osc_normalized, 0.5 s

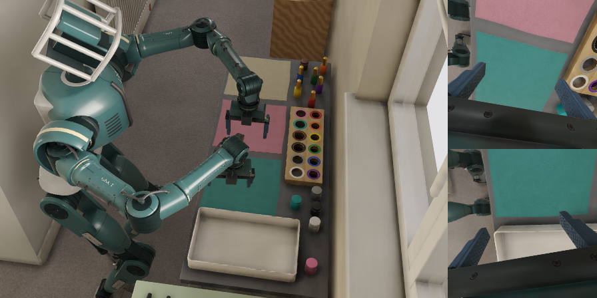R 489 -119 143, -10 20 -97, 99 15 -7, 110. L 519 94 149, 0 0 -100, 100 0 0, 110. Base. Camera 618 -1094 1399, -10 66 -75, 99 15 0

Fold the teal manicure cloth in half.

[0.125, 0.105, 0.045, -0.286, -0.117, -0.212, -1.00, 0.000, 0.000, 0.000, 0.000, 0.000, 0.000, -1.00, 0.000, 0.000, 0.000]
